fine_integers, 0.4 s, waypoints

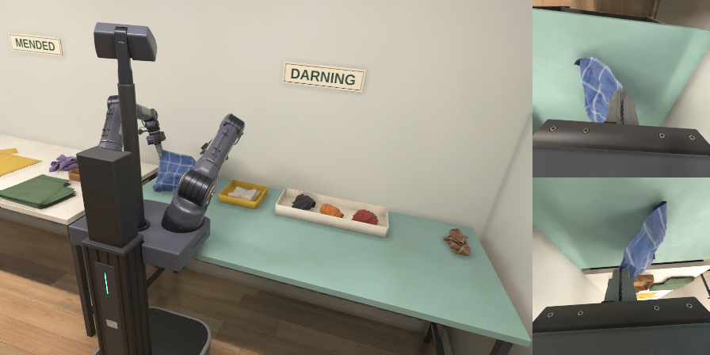R 605 59 179, 0 64 -76, -100 0 0, 2. L 605 297 182, 1 -26 -97, 100 0 1, 2. Base. Camera -972 -731 861, 89 23 -40, 28 -96 8
60548,5942,17912,-18198,18134,6658,151,60529,29699,18172,20762,20796,-2707,191,0,0,0

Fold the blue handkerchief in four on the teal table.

63991,5877,16259,-18181,18145,6642,357,63909,29685,16524,20752,20794,-2685,389,-14,6,1
